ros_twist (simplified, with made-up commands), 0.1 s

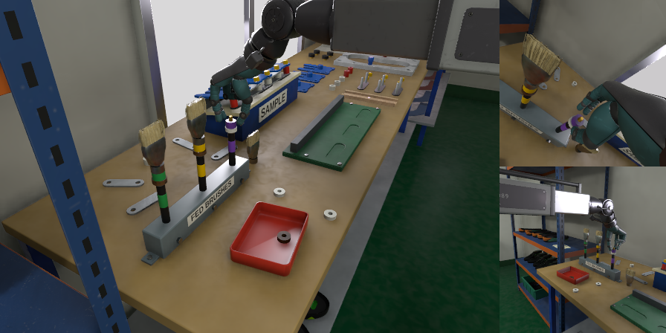R 758 -50 171, 0 0 -100, 100 0 0, 32, tips 15 24 122, 24 71 123, 6 71 123, -9 31 78, -18 32 69. Camera 382 533 480, 42 -74 -53, -87 -49 0

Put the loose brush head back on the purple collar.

twist: {linear: {x: -0.004, y: -0.116, z: 0.013}, angular: {x: 0.00, y: 0.00, z: 0.00}}
gripper: {position: 0.032}
thumb: {thumb_x: 0.000, thumb_y: 0.000, thumb_z: 0.000}
index: {index_x: 0.000, index_y: 0.000, index_z: 0.000}
middle: {middle_x: 0.000, middle_y: 0.000, middle_z: 0.000}
ring: {ring_x: 0.000, ring_y: 0.000, ring_z: 0.000}
little: {little_x: 0.000, little_y: 0.000, little_z: 0.000}
